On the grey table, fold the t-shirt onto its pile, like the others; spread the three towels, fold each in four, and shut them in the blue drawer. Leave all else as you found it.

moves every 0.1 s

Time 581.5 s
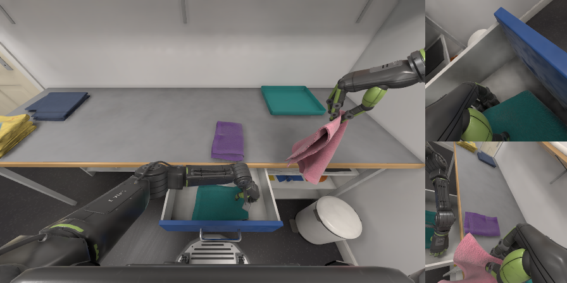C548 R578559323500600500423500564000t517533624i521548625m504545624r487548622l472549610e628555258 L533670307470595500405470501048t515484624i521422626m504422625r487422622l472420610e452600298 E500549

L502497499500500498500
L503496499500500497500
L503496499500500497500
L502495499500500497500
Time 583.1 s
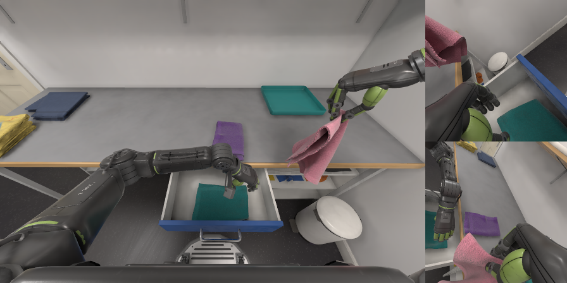C549 R578559323500600500423500564000t517533624i521548625m504545624r487548622l472549610e628555258 L526637307493600501400493500048t515484624i521422626m504422625r487422622l472420610e431591303 E500549

L477472499499500496500
L477472499499500496500
L478473500500500496500
L480476500500500497500
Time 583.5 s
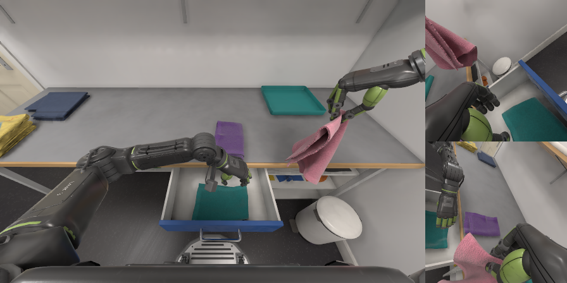C548 R578559323500600500423500564000t517533624i521548625m504545624r487548622l472549610e628555258 L517625307499600500400499500048t515484624i521422626m504422625r487422622l472420610e419587303 E500549

L488486499
L496495499
L499499499500500500500
hold
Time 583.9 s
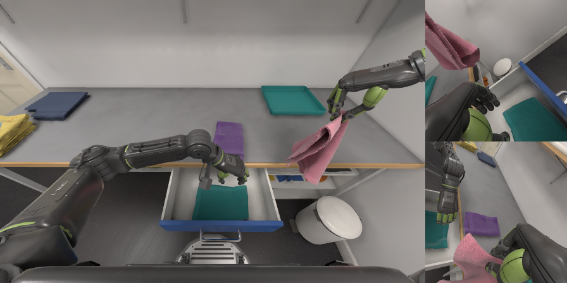C549 R578559323500600500423500564000t517533624i521548625m504545624r487548622l472549610e628555258 L515623307500600500400500500048t515484624i521422626m504422625r487422622l472420610e416586302 E500549

hold
hold
hold
hold
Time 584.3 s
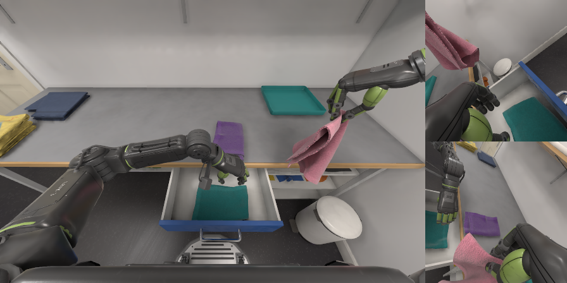C548 R578559323500600500423500564000t517533624i521548625m504545624r487548622l472549610e628555258 L515623307500600500400500500048t515484624i521422626m504422625r487422622l472420610e416586302 E500549

hold
hold
hold
hold
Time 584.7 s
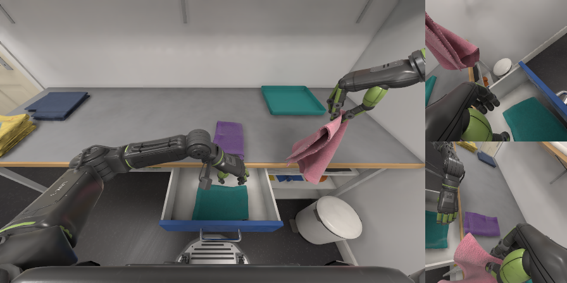C549 R578559323500600500423500564000t517533624i521548625m504545624r487548622l472549610e628555258 L515623307500600500400500500048t515484624i521422626m504422625r487422622l472420610e416586302 E500549

hold
hold
hold
hold
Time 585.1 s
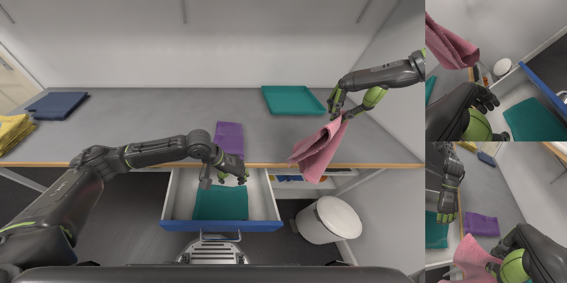C548 R578559323500600500423500564000t517533624i521548625m504545624r487548622l472549610e628555258 L515623307500600500400500500048t515484624i521422626m504422625r487422622l472420610e416586302 E500549

hold
hold
hold
hold
